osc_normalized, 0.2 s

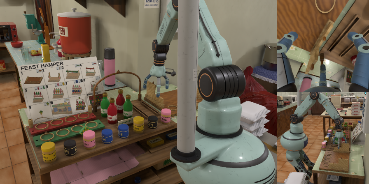R 482 -137 110, 4 0 -100, 3 100 0, 132, tips 0 -74 146, 64 37 147, -63 37 147. Base. Camera -491 666 634, 75 -52 -40, -56 -83 3

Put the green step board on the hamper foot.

[-0.003, 0.001, 0.116, 0.000, 0.000, 0.000, -0.85, 0.000, 0.000, 0.000, 0.000, 0.000, 0.000, 0.000, 0.000, 0.000, 0.000, 0.000, 0.000]
